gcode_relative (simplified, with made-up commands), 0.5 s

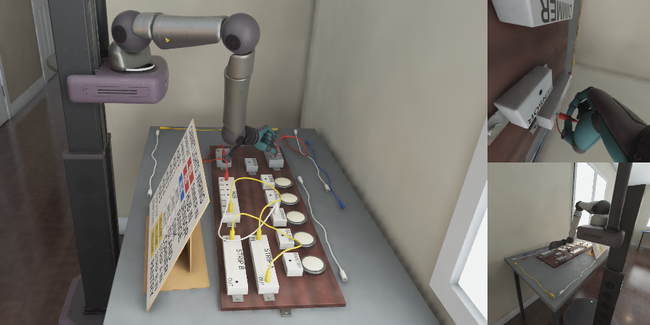R 535 46 868, 87 0 -49, 1 100 2, 1, tips 17 35 106, 20 56 108, 6 45 64, -10 42 57, -22 41 52. Base. Camera 223 -1281 1510, 13 88 -46, 99 -11 6

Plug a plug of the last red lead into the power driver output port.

G91 G1 X0.0 Y-0.3 Z-3.0 A0.0 B0.0 C0.0 S0.6
M100 (thumb) 0.5 2.6 -1.9
M100 (index) 0.9 -2.4 -2.4
M100 (middle) 0.0 -0.5 -1.6
M100 (ring) 0.0 0.9 -1.0
M100 (little) -0.4 1.0 -0.9
